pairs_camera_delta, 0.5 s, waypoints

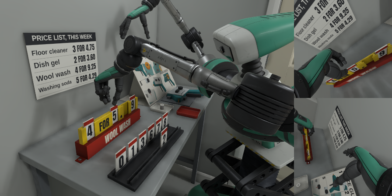R -51 -283 847, -2 94 35, -95 9 -29, 96, tips 15 -12 123, 21 106 124, 4 106 125, -13 107 122, -28 104 102. L -126 9 642, -8 93 36, 89 23 -40, 15, tips 15 -32 125, 24 -62 125, 6 -62 126, -10 -40 65, -22 -39 59. Base. Camera 1178, 2 -94 -35

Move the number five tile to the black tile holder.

R: position x=+0 y=+0 z=-1 rotation rx=+0.0 ry=+0.0 rz=+0.1 | L: position x=+5 y=+1 z=+14 rotation rx=+0.2 ry=-0.3 rz=+0.1 grip=+1 thumb thumb_x=+0 thumb_y=+0 thumb_z=+0 index index_x=+0 index_y=+0 index_z=+0 middle middle_x=+0 middle_y=+0 middle_z=+0 ring ring_x=+0 ring_y=+0 ring_z=+0 little little_x=+0 little_y=+0 little_z=+0 | base forward=+0 left=+0 turn_left=+0.0
